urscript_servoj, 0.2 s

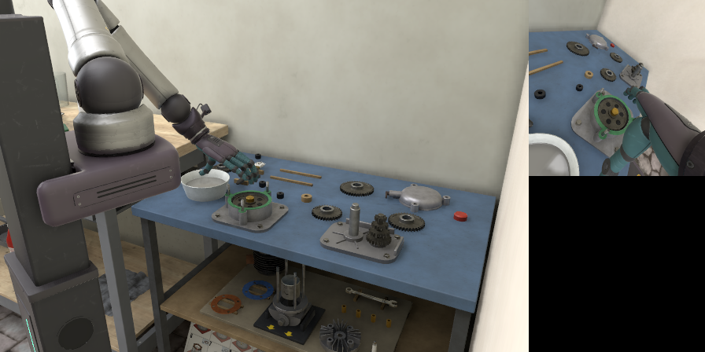R joints -78 62 -42 118 -9 21 125, 408 128 96, 13 -1 -99, 45 -89 7, 96, tips 15 -37 106, 21 129 108, 4 129 109, -12 126 107, -30 121 88. Torso joints 795. Base. Camera -256 -797 572, 60 70 -38, 76 -65 -1
servoj([-1.3666, 1.0853, -0.7292, 2.0642, -0.1579, 0.3661, 2.1794])
rq_move(0)
set_thumb([0.015, -0.037, 0.106])
set_index([0.021, 0.129, 0.108])
set_middle([0.004, 0.129, 0.109])
set_ring([-0.012, 0.126, 0.107])
set_little([-0.030, 0.121, 0.088])
set_torso([0.795])
set_base([0.000, 0.000, 0.0000])

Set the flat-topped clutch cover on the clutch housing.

servoj([-1.3730, 1.0633, -0.7393, 2.0731, -0.1629, 0.3768, 2.1715])
set_thumb([0.015, -0.031, 0.111])
set_index([0.021, 0.124, 0.112])
set_middle([0.004, 0.125, 0.113])
set_ring([-0.013, 0.123, 0.110])
set_little([-0.029, 0.118, 0.091])
